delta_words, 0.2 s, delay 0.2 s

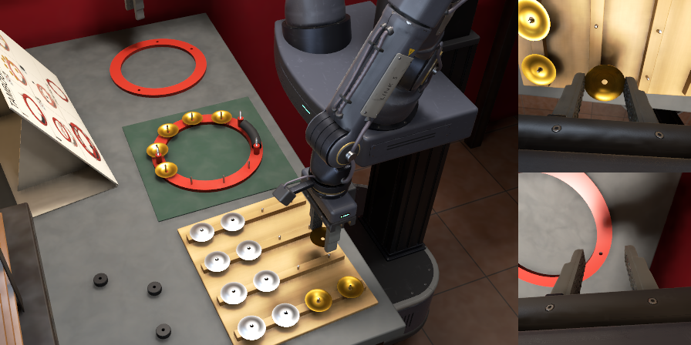R -301 854 1433, 0 100 0, -56 0 83, 44. L 117 891 751, 0 100 0, -41 0 91, 43. Camera 1766, 0 70 71, 100 0 0

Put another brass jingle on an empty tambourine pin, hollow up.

R left 1 L left 80 up 13 away 57 cw 4 close 4
